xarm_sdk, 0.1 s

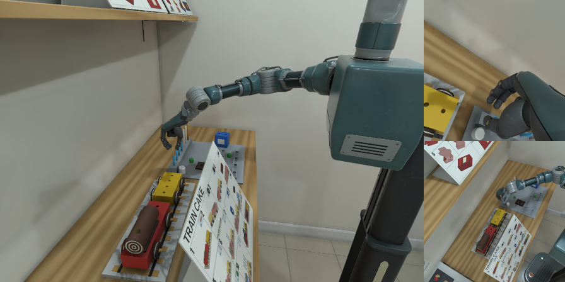R 627 -129 161, -2 -2 -100, 100 9 -2, 18, tips 15 30 125, 24 64 125, 6 63 125, -10 41 66, -21 39 60. Base. Camera 191 674 615, 29 -86 -43, -94 -33 3
arm.set_servo_cartesian([627.0, -129.2, 161.4, -178.7, 1.0, 95.0])
arm.set_gripper_position(162)
arm.move_thumb(15.1, 30.0, 124.6)
arm.move_index(24.1, 63.6, 124.9)
arm.move_middle(6.4, 63.2, 125.2)
arm.move_ring(-9.6, 40.6, 65.6)
arm.move_little(-21.4, 39.3, 59.5)
base.move(0.0, 0.0, 0.0)

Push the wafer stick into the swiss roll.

arm.set_servo_cartesian([640.9, -183.4, 163.6, -179.2, 0.6, 93.5])
arm.move_thumb(15.2, 30.0, 124.6)
arm.move_index(24.2, 63.6, 124.9)
arm.move_middle(6.4, 63.1, 125.2)
arm.move_ring(-9.6, 40.9, 64.9)
arm.move_little(-21.0, 39.2, 58.9)
